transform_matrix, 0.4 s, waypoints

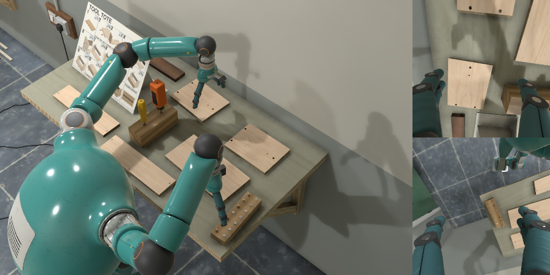R 317 -304 326, 0 0 -100, 0 100 0, 126, tips 0 -75 146, 12 74 147, -12 74 147. L 600 248 136, 1 -1 -100, -94 -35 0, 126, tips 0 75 145, 12 -74 147, -12 -74 147. Base. Camera -72 -1085 1605, 29 59 -76, 88 -47 -3
right matrix: -1.000 0.001 0.000 0.317 0.001 1.000 -0.001 -0.304 0.000 -0.001 -1.000 0.326; gripper: 0.126; thumb: 0.000 -0.075 0.146; index: 0.012 0.074 0.147; middle: -0.012 0.074 0.147
left matrix: 0.350 -0.937 0.007 0.600 -0.937 -0.351 -0.005 0.248 0.008 -0.005 -1.000 0.136; gripper: 0.126; thumb: 0.000 0.075 0.145; index: 0.012 -0.074 0.147; middle: -0.012 -0.074 0.147
base: 0.000 0.000 0.000

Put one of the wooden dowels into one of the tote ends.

right matrix: -1.000 0.001 0.000 0.317 0.001 1.000 0.000 -0.304 0.000 0.000 -1.000 0.326
left matrix: 0.350 -0.937 0.007 0.600 -0.937 -0.350 -0.005 0.247 0.007 -0.005 -1.000 0.136
base: 0.016 -0.066 0.021
